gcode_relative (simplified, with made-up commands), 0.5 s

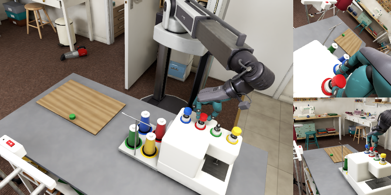R 637 425 276, 1 1 -100, 19 -98 -1, 22, tips 15 25 122, 24 62 123, 6 62 123, -8 29 64, -17 31 56. Base. Camera 1201 523 798, -65 -39 -65, -56 82 6

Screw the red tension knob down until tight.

G91 G1 X1.0 Y1.4 Z0.0 A-0.2 B0.0 C40.8 S27.8
M100 (thumb) -1.6 -9.4 1.3
M100 (index) 0.2 4.9 0.2
M100 (middle) 0.3 7.0 1.2
M100 (ring) -0.4 -0.4 1.3
